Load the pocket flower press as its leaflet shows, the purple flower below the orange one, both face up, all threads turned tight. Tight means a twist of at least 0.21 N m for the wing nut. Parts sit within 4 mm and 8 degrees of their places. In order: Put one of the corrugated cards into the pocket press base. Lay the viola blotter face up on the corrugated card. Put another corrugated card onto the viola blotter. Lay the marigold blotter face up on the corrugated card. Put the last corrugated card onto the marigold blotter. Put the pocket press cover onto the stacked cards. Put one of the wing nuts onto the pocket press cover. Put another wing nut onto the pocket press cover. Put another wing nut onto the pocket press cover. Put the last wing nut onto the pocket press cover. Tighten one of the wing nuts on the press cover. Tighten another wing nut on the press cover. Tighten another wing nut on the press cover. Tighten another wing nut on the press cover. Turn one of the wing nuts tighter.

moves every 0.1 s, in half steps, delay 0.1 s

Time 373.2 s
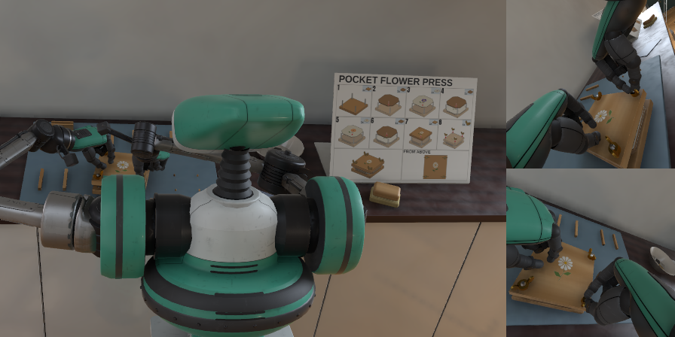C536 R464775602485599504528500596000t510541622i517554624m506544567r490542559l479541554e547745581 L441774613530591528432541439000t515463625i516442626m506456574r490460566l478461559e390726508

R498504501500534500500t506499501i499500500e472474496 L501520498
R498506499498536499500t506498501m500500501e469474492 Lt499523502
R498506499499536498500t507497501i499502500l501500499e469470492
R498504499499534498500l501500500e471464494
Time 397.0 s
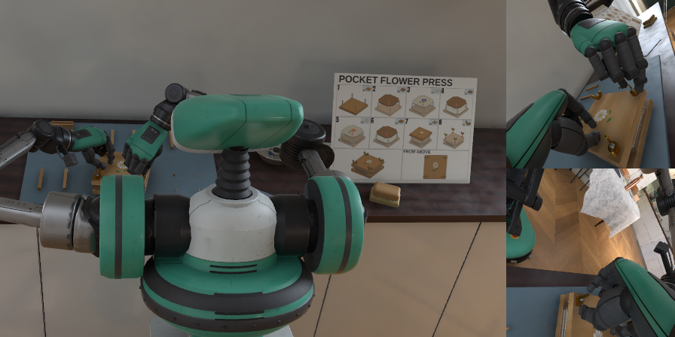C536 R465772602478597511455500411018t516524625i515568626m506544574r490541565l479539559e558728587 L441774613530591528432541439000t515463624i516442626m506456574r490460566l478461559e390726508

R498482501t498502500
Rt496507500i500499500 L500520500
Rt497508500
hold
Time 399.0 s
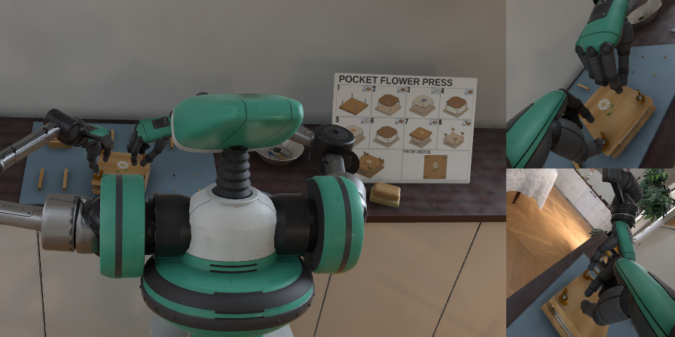C536 R463768609467594499411469468000t515536624i516558626m506544575r490540566l479539559e576731588 L439769604507599510468512406016t515475625i515431626m506456574r490460566l478461559e389723502

R499500510486532506500 L499504487485474508500
R499502510486534506500 L499504489488478507500
R497502510488534507500e519474499 L498502493492484506500
R497502510488534505500
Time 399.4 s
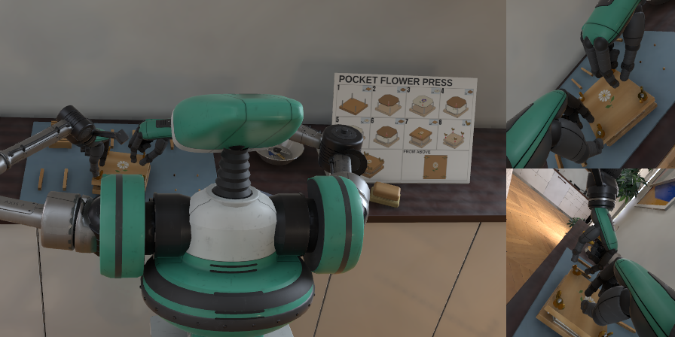C536 R462768611462592498408462495000t515536624i516558626m506544575r490540566l479539559e581730587 L439770602501600501485501401016t515475625i515431626m506456574r490460566l478461559e390722504

R499500510486534505500
R499500510486534506500
R497500510486534506500
R496502507486532505500
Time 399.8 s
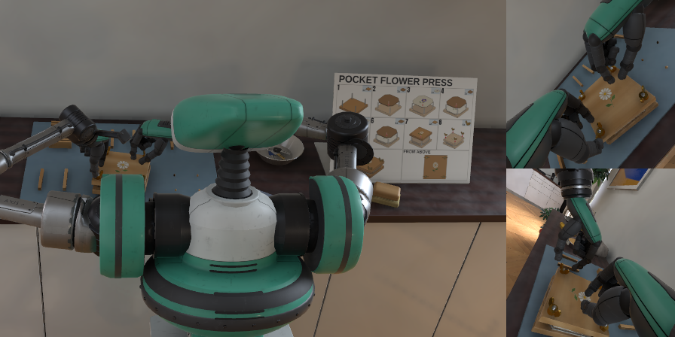C536 R462768613457590499412459522000t515536624i516558626m506544575r490540566l479539559e583721587 L438770601500600500486500401016t515475625i515431626m506456574r490460566l478461559e390722505

R493502502486528505500e432352469 Le498500499
R498500506486528505500e402344448
R504498516488532505500e406382443
R505506518490532506500e433436459
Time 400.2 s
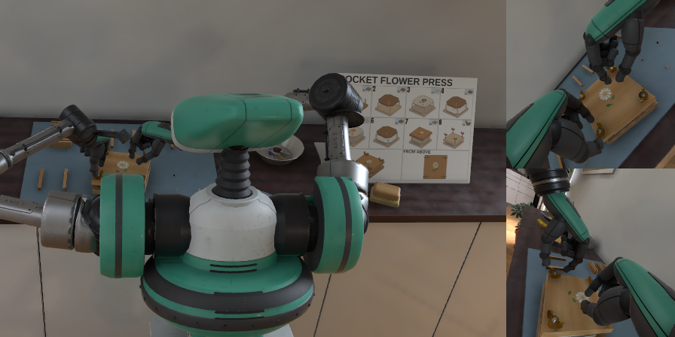C536 R461768614453588499422458547000t515536624i516558626m506544575r490540566l479539559e566689578 L438770601500600500486500401016t515475625i515431626m506456574r490460566l478461559e390722505

R503516513491526504500e456474478
R500524506494516500500e474500495
R500530500e492516508
R499526498e499520512
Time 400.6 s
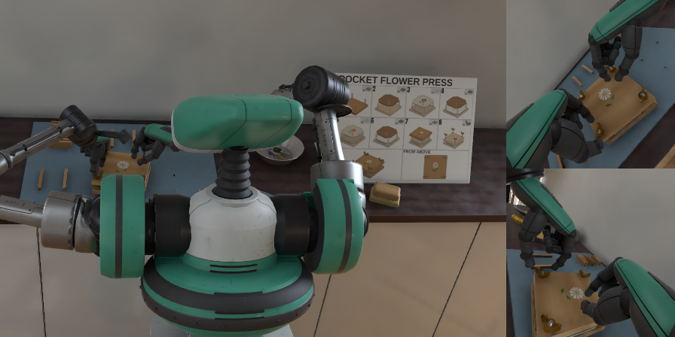C536 R461773616451587501429460558000t515536624i516558626m506544575r490540566l479539559e561687577 L438770601500600500486500401016t515475625i515431626m506456574r490460566l478461559e390722505

R499518498e501518511
R501510498 L501500498
hold
R500504500t500497501
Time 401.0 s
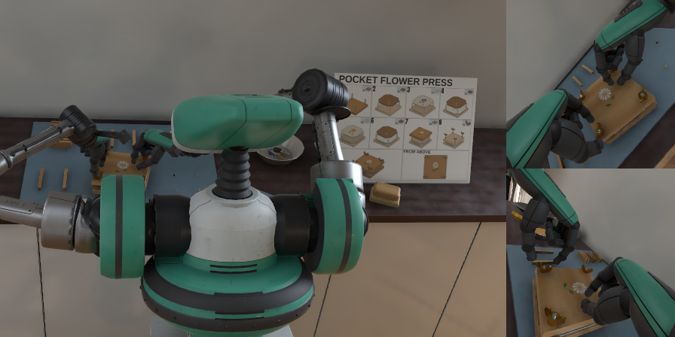C536 R461775616451587502429459558000t515538623i516558626m506544575r490540566l479539559e561690578 L439770601500600500486500401016t515475625i515431626m506456574r490460566l478461559e390723505

hold
Rt499496501
hold
Rt499495502
L502498499
hold
Rt499494501
L500500500
Rt498494501
R501506498t498494502
R501512498t498493502
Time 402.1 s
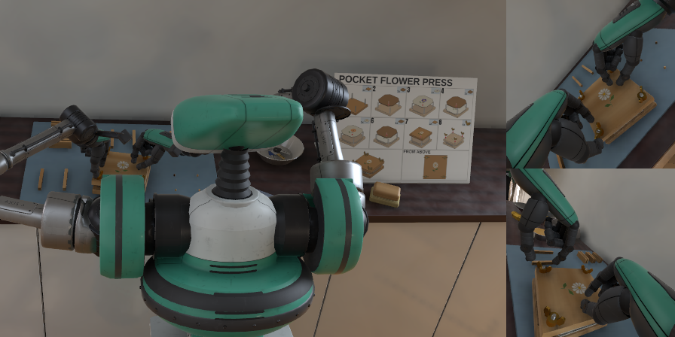C536 R461775616451587502430459558000t515537624i516558626m506544575r490540566l479539559e561689578 L439770601500600500486500401016t515475625i515431626m506456574r490460566l478461559e390723505

R501514498
R500518500
R498518499t498491502
hold
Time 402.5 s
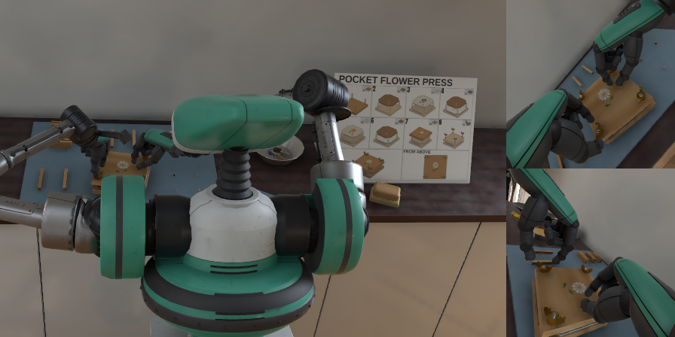C536 R461775616451587502430459558000t516539624i516558626m506544575r490540566l479539559e561690578 L439770601500600500486500401016t515475625i515431626m506456574r490460566l478461559e390722505

R498518499t497490502
Rt496489502
Rt496488502
hold
Rt495487502
Rt495487502 L499500504498498499500t500499500i500501500
Rt495486502 L499500504498494499500
R498520499 L496498505500488500500
Rt495486503 L496496507500482500500e500488508
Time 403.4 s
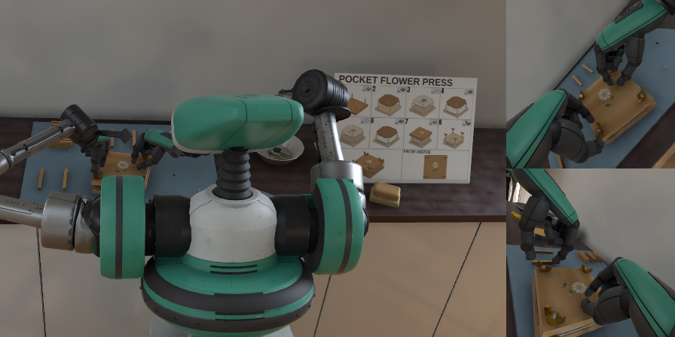C536 R461775616451587502430459558000t516538623i516558626m506544575r490540566l479539559e561690578 L439770601500600499490499401015t515475625i515432626m506456574r490460566l478461559e390722506

Rt495485503 L498496508501480498500
Rt494485503 L498496508501482498500
Rt494485503 L496500505500486500500
Rt494484503 L496500505
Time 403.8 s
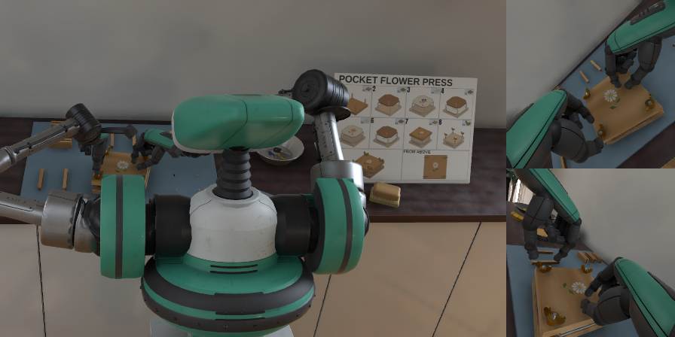C536 R461775616451587502430459558000t516538623i516558626m506544575r490540566l479539559e561690578 L439769602501600500503500400015t515474625i515432626m506456574r490460566l478461559e390721508

hold
Rt494483503
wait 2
Rt493482503
L499502504
hold
Rt493482503
Rt493481503 L497502503
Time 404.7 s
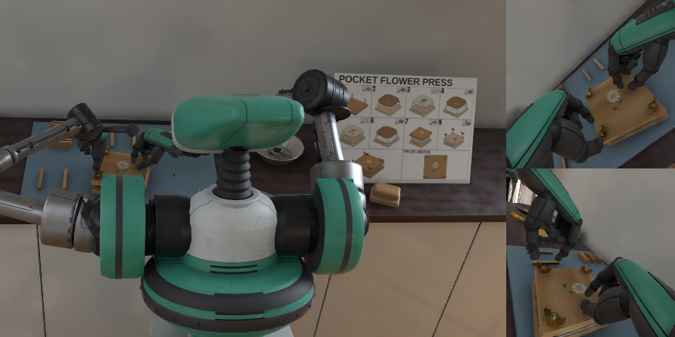C536 R461775616451587502430459558000t515537624i516558626m506544575r490540566l479539559e561690578 L438769602500600500505500400015t515474625i515432626m506456574r490460566l478461559e390720508

R501522498
R501520498 Lt500499500i500502500
Rt493481502 L499512502500496500500
L500526500500492500500t501491498i501509498m500500499r500500499
L500532500500492500500t500497500i500504500m500500501r500500501
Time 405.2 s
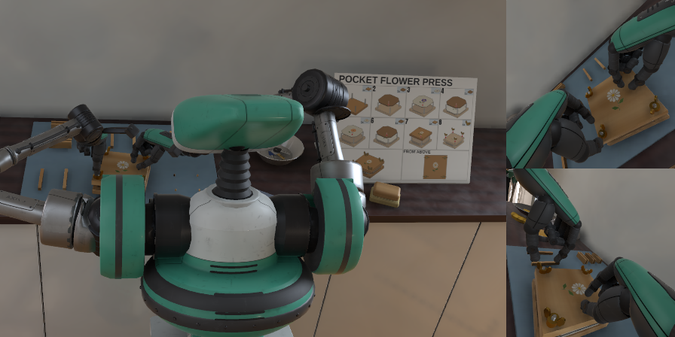C536 R461775616451587502430459558000t515537625i516558626m506544575r490540566l479539559e561690578 L438770602500600500507500400013t515473625i516434626m506456574r490460566l478461559e390721508

L499530502t500495499i500506499m500501500r499500500
L499522502500508500500t500489497i501511497m500500497r500500498l501500498
Rt494481502 L498510501500524500500t499497500i500503500m500499500r500501500l501500500
L498502501498532499500t500503501i500498501m500500501r500500501
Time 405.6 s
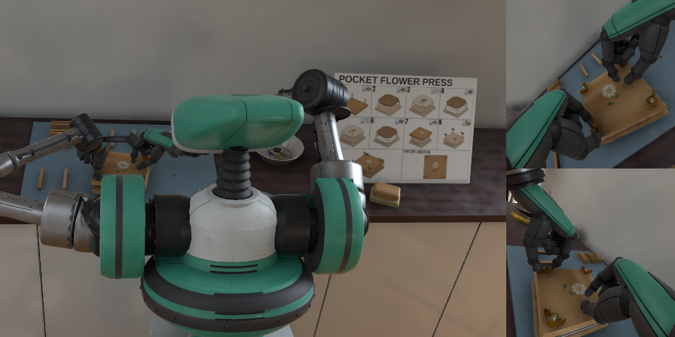C536 R461775616451587502430459558000t515537624i516558626m506544575r490540566l479539559e561690578 L438775602500600500504500400001t516466623i516442624m506457572r490460565l479460558e390722508

L498504501498536499500t500493498i501509497m500500501r500500499l500501500
Rt494481502 L499504502500536500500t502481493i504520491m500500497r500500497l500500497
L499502502501536498500t502477491i505524489m500500497r500500497
L499502502499536498500t500478491m500500497r500500497
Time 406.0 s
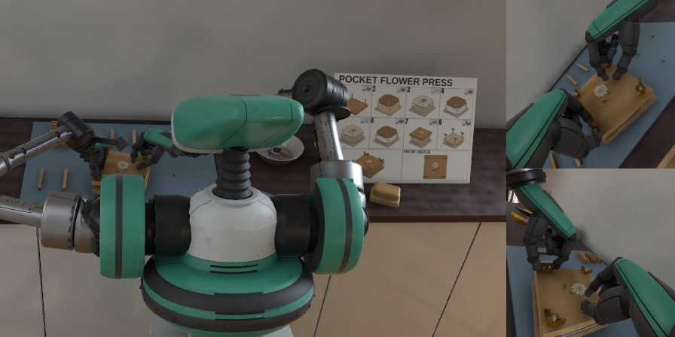C536 R461775616451587502430459558000t515536624i516558626m506544575r490540566l479539559e561690578 L438775602500600500475500403001t519465623i516442624m506456571r490460563l479461557e390723505

L499502502498536499500t498479492m500500497r500500497l501499498
L502502501500536500500t495485495i503518493m500500497l501499498
Rt495482502 L502502501500536500500t492491497i502513496m500500497r500499497l500499498
L504504501498538499500t490497499i502508498m500500497r500499499
